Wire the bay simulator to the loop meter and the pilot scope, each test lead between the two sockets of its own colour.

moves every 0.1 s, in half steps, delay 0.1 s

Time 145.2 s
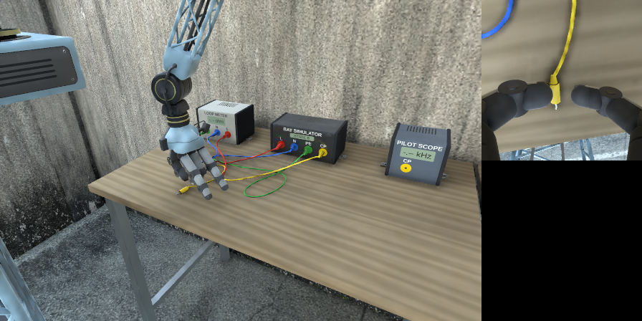C528 R453619439503600497572496431017t500479658i530622659m500520660r470625657e499446425

R495530503502492499500
R498524501
R500518500
hold
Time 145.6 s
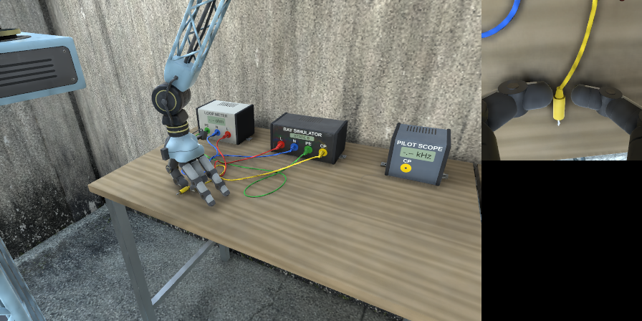C528 R452626440503600498577496436017t500479657i530622659m500520660r470625657e501454428

Rt500502501i500503498m500497500
Rt500503501m500495500
hold
Rm500496501
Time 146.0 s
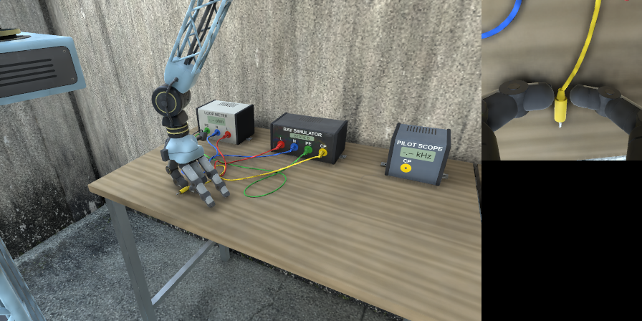C528 R452626440503600498577496436013t500481656i530623658m500517660r470625657e501454427

Rt500502502m500496501
Rt500502502m500496501
Rt500503501m500495500
Rt500503501m500495500
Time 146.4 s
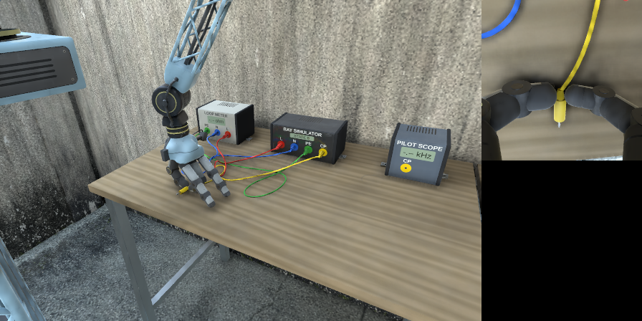C528 R452626440503600498577496436005t500483657i530625657m500512660r470625657e501454427

Rt500499501m500499500
Rt500501500i500498502m500497498r500498502
Rt500503499i500493506m500494497r500493506
Ri500493506m500493496
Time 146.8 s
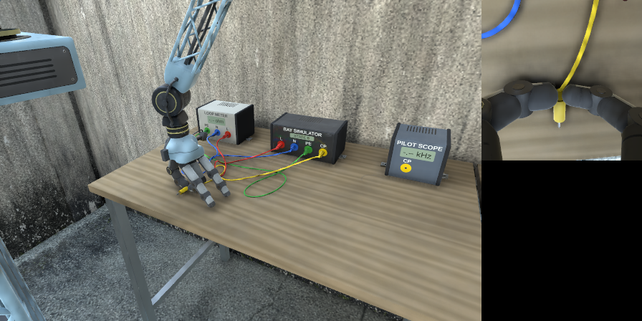C528 R452626440503600498576496436003t500484656i530624657m500511659r470625657e501454427

R502502499i500492506m500493497r500493506
R502492499i500492506r500492506
R502480499i500492506r500492506
R500466500i500492505r500492506
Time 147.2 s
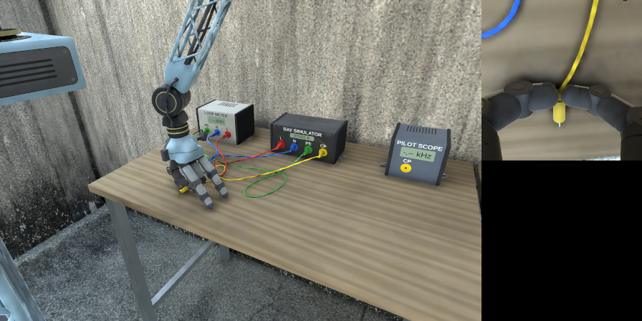C528 R452626440503600498576496436002t500484656i530615665m500509659r470616664e501454427

R500454500t500502500i500492505m500497499r500493505
R500446500i500493504r500498501e478438496
R501456502r500504497e480446497
R498476501i500499500r500505497e489474498
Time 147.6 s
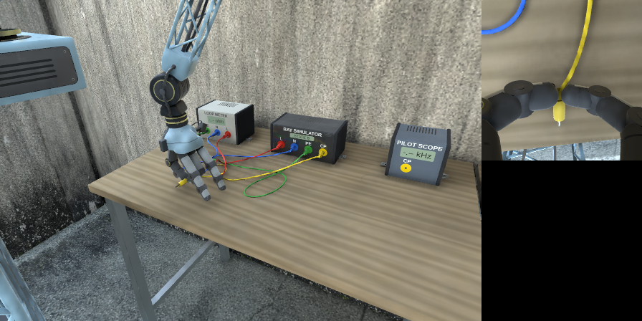C528 R453618440504600498576496436002t500484657i530606671m500509660r470607671e498444427

Ri500502499r500501499
Rr500501499
Rr500503498
hold
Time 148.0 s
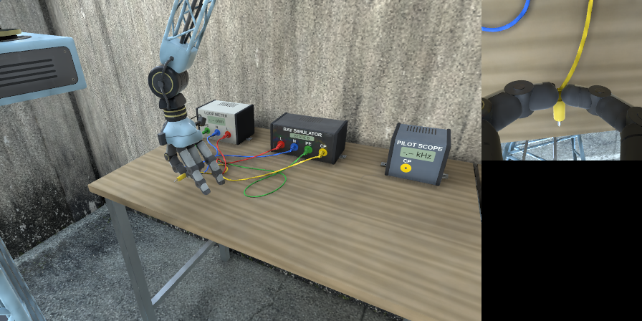C528 R453615440504600498576496436002t500484657i530606671m500510660r470608670e496441427

Re511506485
Re523516466
Re531522453
R502500499i500501499e532526448
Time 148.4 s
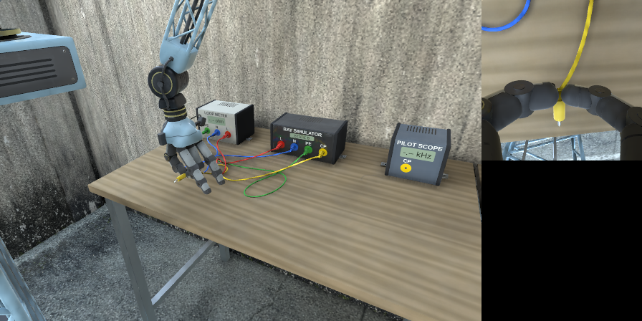C528 R452615441504600497576496436002t500484657i530606671m500510660r470614666e498442424

Re530528446
Re530530446
Re529532445
Re530536442
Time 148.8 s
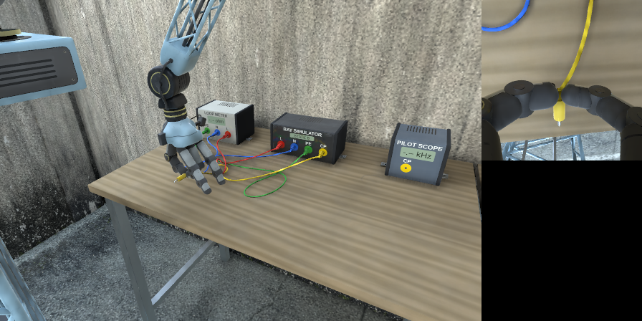C528 R453614440504600497576496436002t500484657i530607670m500510660r470614666e506449411

Re528538440
Re525540443
R499500498e524542441
R499500498500500500500e523546439
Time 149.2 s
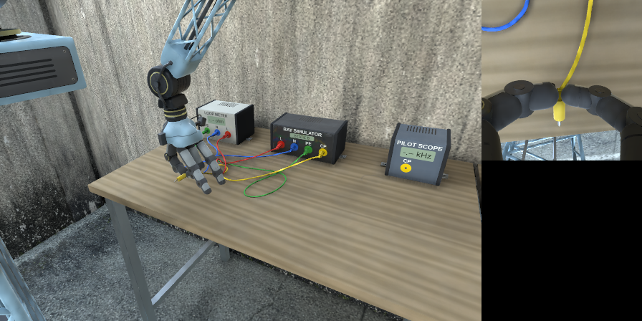C528 R453615440504600497576496436002t500484657i530607670m500510660r470614666e510454403

R507500495500502500500e521538436
R524498485501512502500e512516435
R548492471501522502500e504490426
R572488456501534502500e500468407
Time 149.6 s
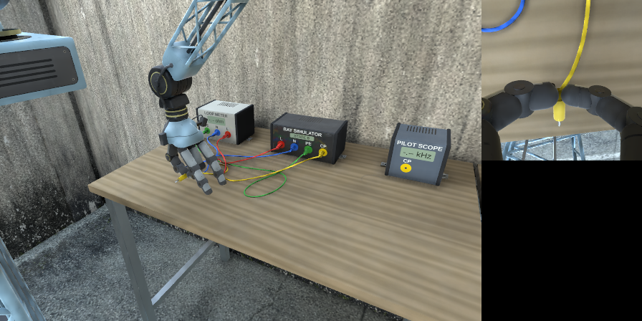C528 R456614439503600497573496432002t500484657i530607670m500510660r470614666e513460387

R588486444501542502500e494460391
R597486440503546500500m500496498e488456388
R600486441503548500500t500503499i500499501m500495498e483458397
R602486444503550500500i500496502m500494497r500499501e480460406
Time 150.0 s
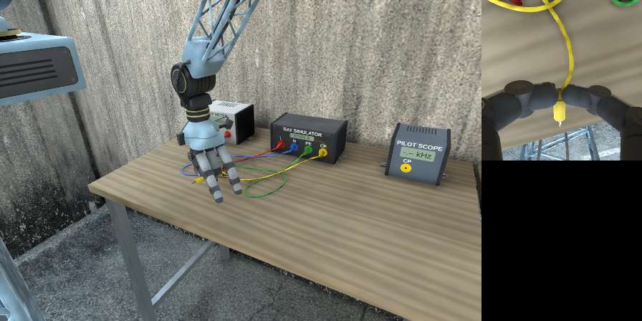C528 R473612428501600498551498414002t500484657i530607670m500510660r470614666e511452365

R605486447501552502500t500504499i500493504r500497502e478466418
R607490453501556502500t500504498i500492504m500493496r500496503e480474428
R610492461500560500500i500493504r500496502e483484438
R611494470500564500500i500499501m500494497r500499501
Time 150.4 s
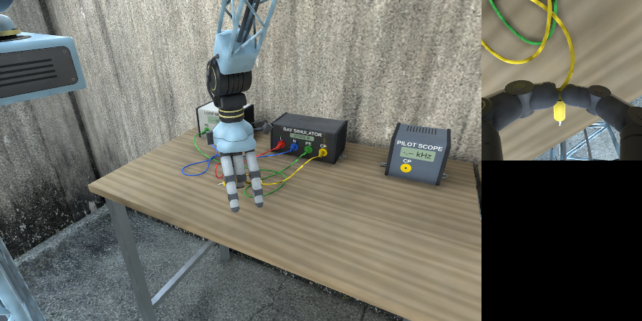C528 R492609419500600499520499402001t500485658i530601673m500509660r470611668e508447353

R614496477500568500500i500502499
R617498485500572500500t500504498i500502499m500493496r500498501
R617500492500574500500t500505498i500499500m500492496r500499500
R616500498500574500500i500497502r500499500e505530479
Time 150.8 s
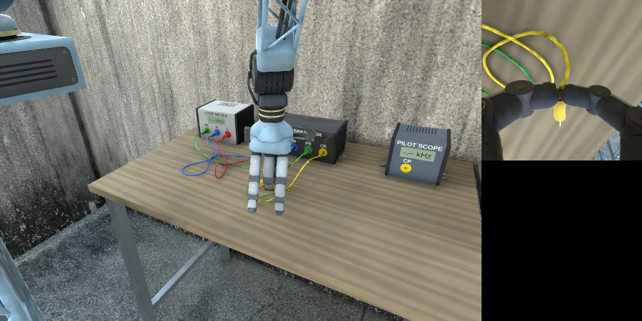C528 R514609414498600499473499404001t500485658i530600674m500509660r470609669e506447345

R615502499501576502500i500496502e508536487
R615504499501576502500e509536496
R617502502500576500500
R617502502500574500500i500498501m500491495
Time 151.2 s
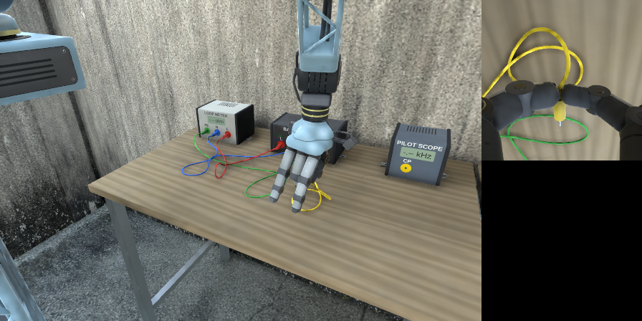C528 R541609413496600501423498436001t500485658i530597676m500509660r470602674e508456343

R616502500502574499500
R615504499502576499500
R616502500502576499500
R617502502502576499500
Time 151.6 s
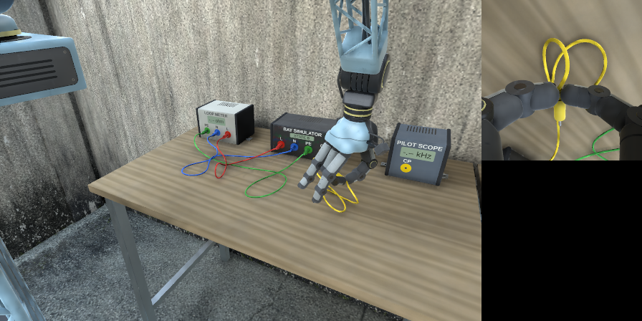C528 R561609413496600503403497477000t500485658i530595676m500509660r470602674e510462345

R614502502502574499500
R610506502502570499500
R600510509503560498500
R578520520502542496500
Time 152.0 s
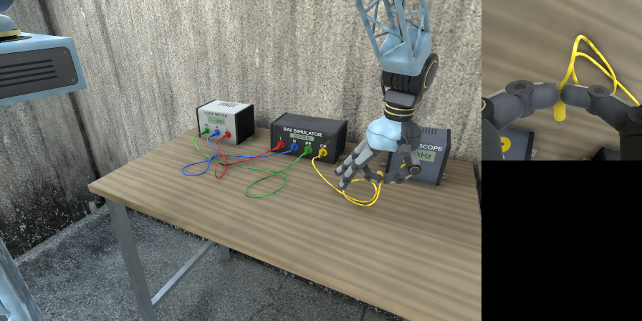C528 R587610414498600506406496534000t500485658i530595676m500509660r470602674e514474355

R555528529500524497500
R536532536499510498500
R522528531m500492496r500505497
R508518519
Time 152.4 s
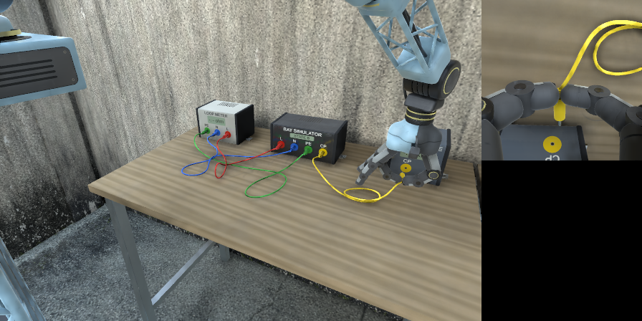C528 R598615419499600507413496549000t500485658i530595676m500509660r470602674e516483362

Rt500504498i500499500m500494497
Rt500503499i500503498m500496498r500505496
Ri500507496r500506496
Ri500509496r500507495
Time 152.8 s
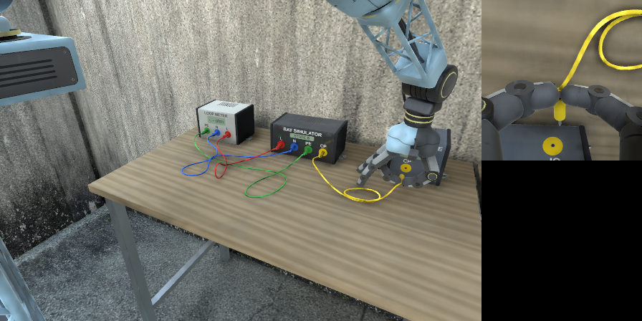C528 R599617421500600507413497548001t500485658i530596676m500509661r470606672e516486365

R506498508i500508496r500508495
R514498517
R520498528i500503498r500504497
R523498528
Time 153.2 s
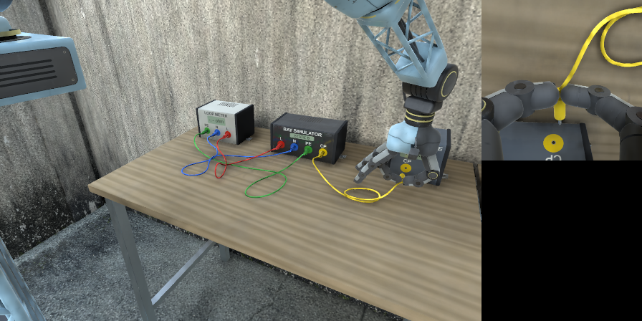C528 R601617423500600507413496548001t500485658i530605671m500509661r470613667e516488368

R521496526i500502499r500499500
R519498523
R514500520
R508504514r500496503
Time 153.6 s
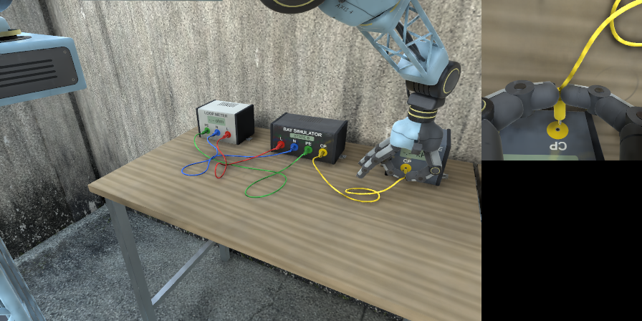C528 R605617429500600507413496548001t500485658i530607670m500509661r470612667e517492374

R506508508
R504510509
R504506509
R503502508r500501499
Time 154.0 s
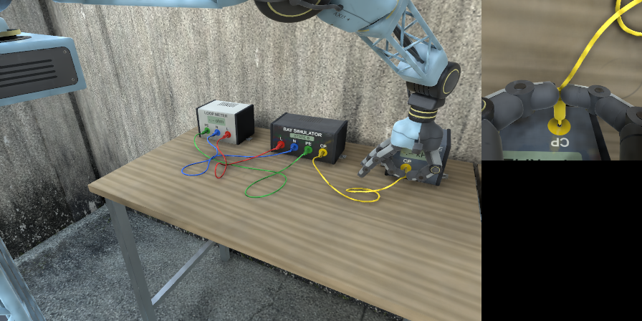C528 R606618431500600507413496548001t500485658i530607670m500509661r470608670e516495377

R503498505
R501498504502496499500
R498498504502492499500r500499501
R498498504502490499500m500495497r500497501
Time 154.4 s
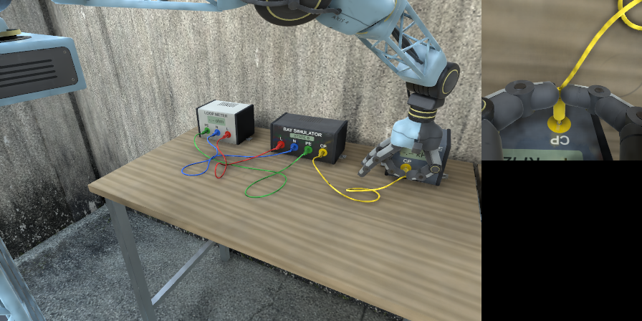C528 R606618432500600507412497548001t500485659i530607670m500509661r470609669e516495377

R498498504500492500500i500499500r500498501
R498498504500494500500t500504498r500499501
R498498504500496500500i500498501m500494497r500498501
Rt500505497i500496503m500493496r500495503
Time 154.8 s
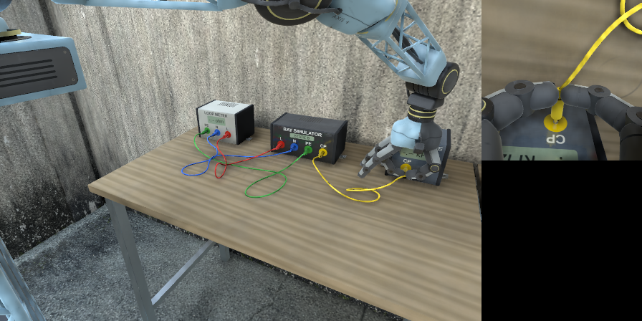C528 R606618432500600508410497543001t500485659i530606670m500509661r470607670e516495377

Ri500494503m500492496
Rt500506496i500492504r500494503
Ri500493503m500491495r500494503
R499498506t500509494i500499501m500487492r500497501
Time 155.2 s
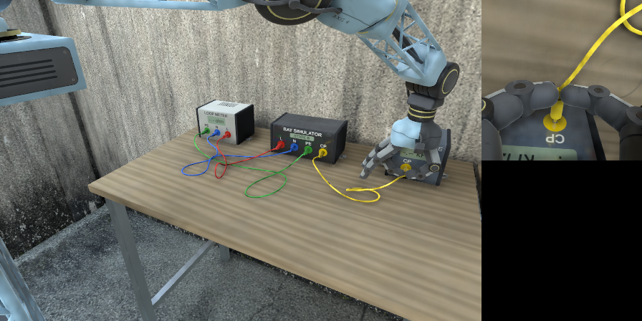C528 R606618432500600508409497542001t500485659i530599674m500509660r470601674e517495377

R501498509i500505498m500486492r500504498
R501498512t500510494i500509496m500486492r500507496
R500498514t500511494i500508496m500486492r500508496
R500498514t500511493i500506496m500485491r500506497
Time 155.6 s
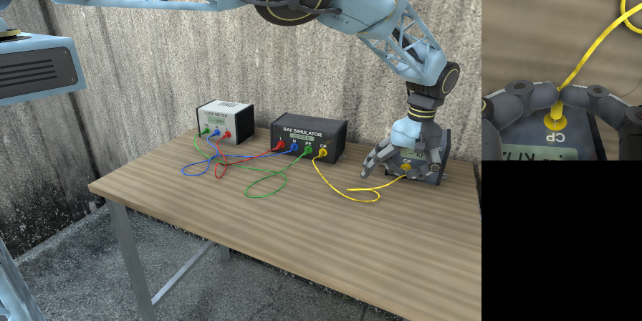C528 R606618433500600508409497542000t500485659i530604672m500508660r470604672e516495378

R502498513t500509495i500504497m500488494r500504497
R503498515t500507496i500504497m500492496r500503498
R506498518t500505497i500505497m500495497r500505497
R505498521i500506496r500506496
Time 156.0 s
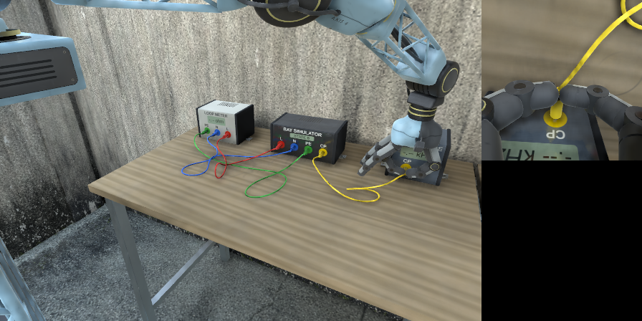C528 R607617433500600508410497543000t500484659i530609668m500508660r470609668e516496379

R506498523i500506496m500494497r500505496
R506498523
Rt500506496i500502499m500492496
hold
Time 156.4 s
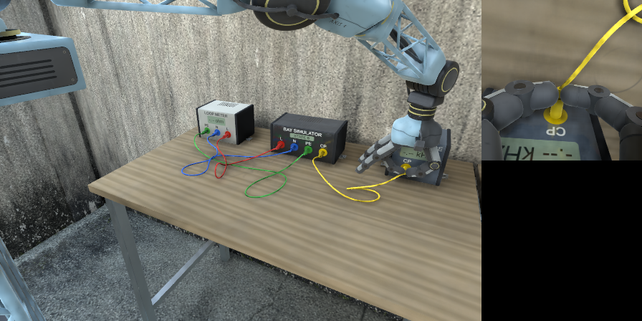C528 R607618434500600507410496543001t500484659i530615664m500509660r470615665e516497380

Rt500507496i500499501m500490495r500499501
hold
Rt500508495m500489494
R503498510t500509495i500499501m500488494r500498502
R499498506i500498501m500487493r500496503
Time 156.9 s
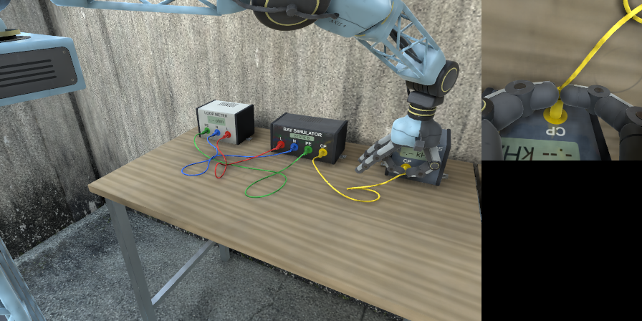C528 R607618434500600508410497543001t500485659i530616665m500509660r470614665e516497380

R497500502i500497502r500494504
R496500501t500510494i500497502m500486492r500494504
Ri500492505r500493504
Rt500509494i500492505m500488493r500492505
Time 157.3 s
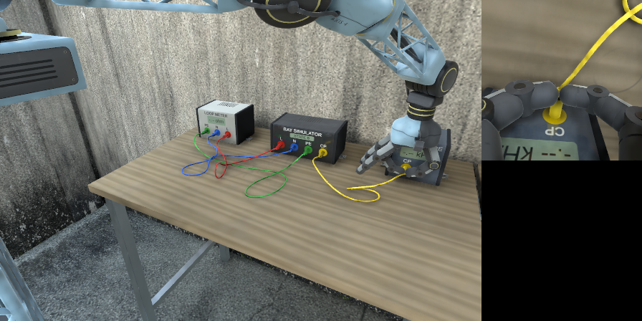C528 R607617434500600508409497542000t500484659i530612667m500508660r470609669e516496379

R498500501t500509495i500492505m500489494r500493504
R501500504t500508495i500493504m500490494r500493504
Rt500506495i500498501m500493495r500499500
Rt500501497i500511493m500502498r500512492
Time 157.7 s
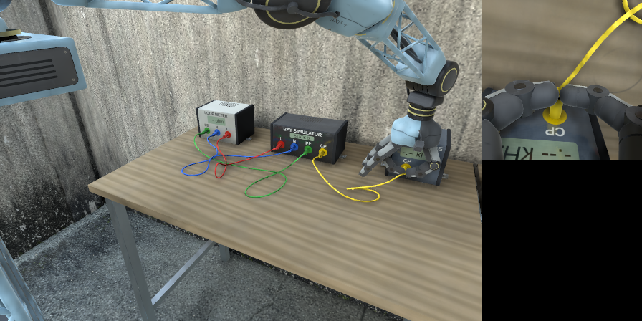C528 R607618434500600508409497542000t500484659i530602673m500508660r470600674e516497379

Rt500495499i500516489m500509500r500522485
Rt500494500i500516489m500511501r500522485
Rt500494500i500513490m500511501
Rm500505500
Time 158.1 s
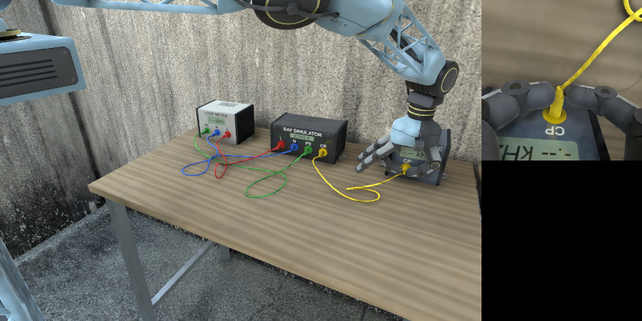C528 R607617435500600508409497542013t500480658i530619662m500517660r470622660e516497380

hold
Rt500500499
hold
R499490496t500497500m500503500
R496474488t500493501m500507500
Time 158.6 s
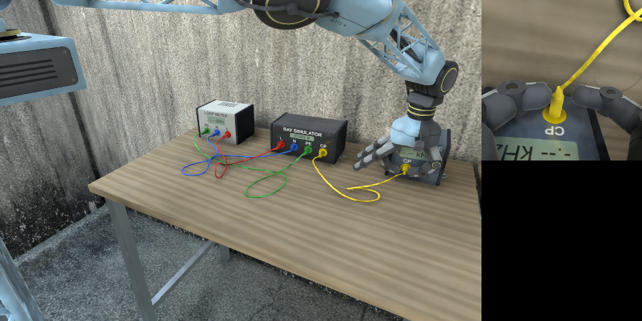C528 R607617434500600508409497542019t500478657i530624657m500520660r470624657e516496379

R491454477t500490501m500510500
R484440464t500489500m500510500
R476432453t500492500m500507500
R469428443498500501500
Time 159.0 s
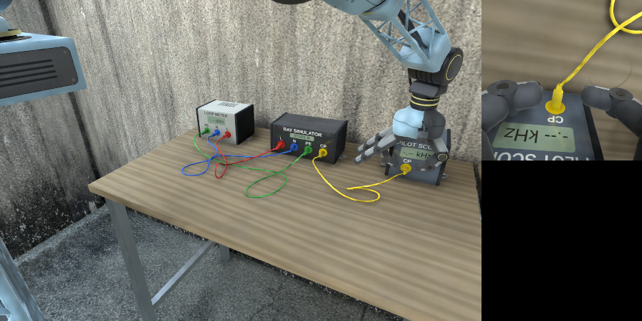C528 R605608429501600508409497542039t500468658i530624657m500530660r470624657e517488373

R463426438496500501500
R459424436494500502500
R455424434494500502500
R457424433494500502500
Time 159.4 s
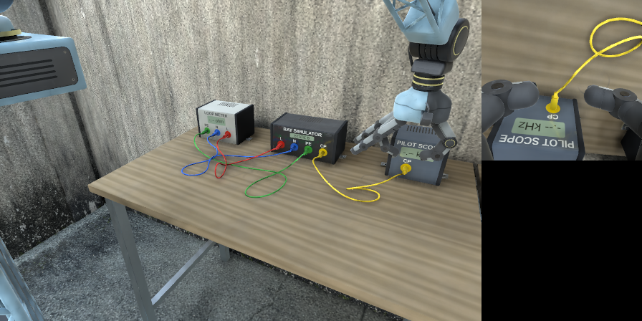C528 R597594417501600505409499542044t500465658i530624657m500533660r470624657e514469359

R458428434
R460432438495500503500
R465444448495500503500
R476458463
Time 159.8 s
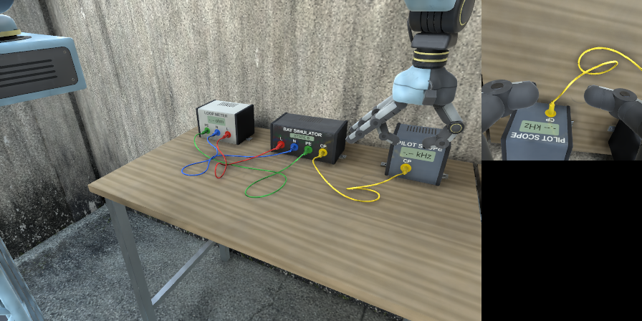C528 R589579404501600501409500542044t500465658i530624657m500533660r470624657e508452348

R486476480
R496490491498500501500
R499498498
hold
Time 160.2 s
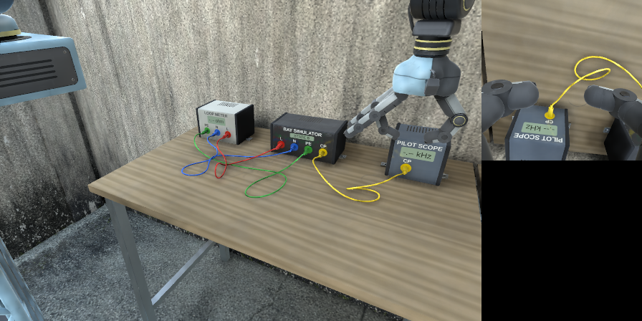C528 R587575400500600500409500542044t500465658i530624657m500533660r470624657e505445344

hold
hold
hold
hold
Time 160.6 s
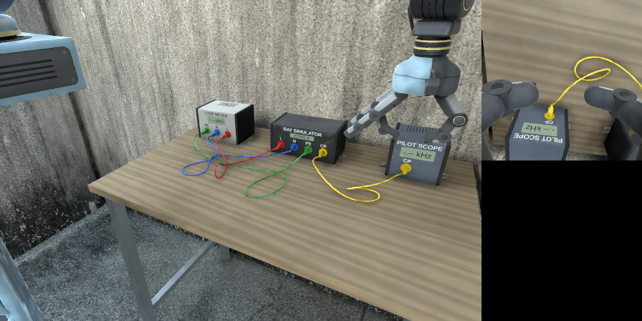C528 R587575400500600500409500542044t500465658i530624657m500533660r470624657e505445344

hold
hold
R500500500
hold
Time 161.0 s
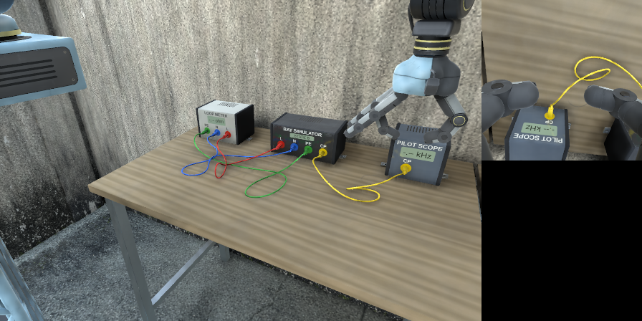C528 R587575400500600500409500542044t500465658i530624657m500533660r470624657e505445344

hold
hold
hold
hold
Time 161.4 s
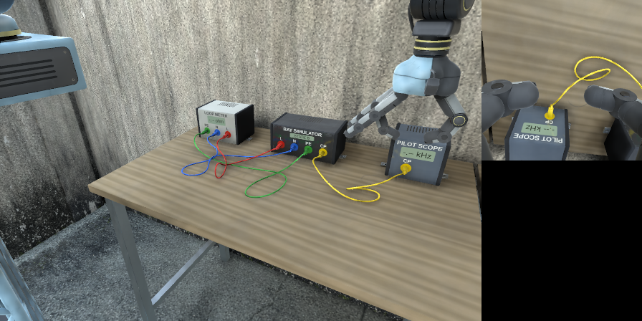C528 R587575400500600500409500542044t500465658i530624657m500533660r470624657e505445344

done
